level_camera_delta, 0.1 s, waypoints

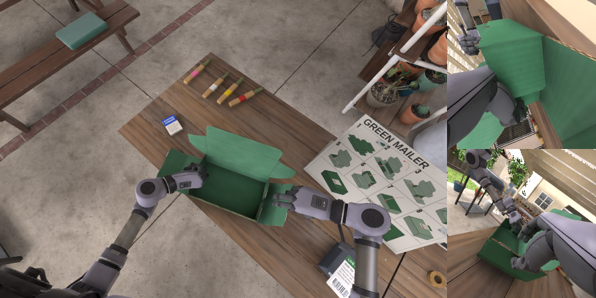R 192 667 70, -42 89 16, -84 -45 31, 44, tips 16 20 124, 23 78 125, 5 79 125, -11 40 66, -27 38 59. L -85 766 229, 32 44 84, -94 1 35, 0, tips 13 -36 109, 21 -49 108, 5 -46 63, -12 -43 56, -28 -40 51. Base. Camera 811, 0 93 36, 100 0 0

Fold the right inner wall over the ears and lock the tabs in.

R577502470499500498504t500496501i500500500m500500500r500500500l500500500 L500504498504501499500t506476484i499518485m500500500r500501501l500501501 B500500500
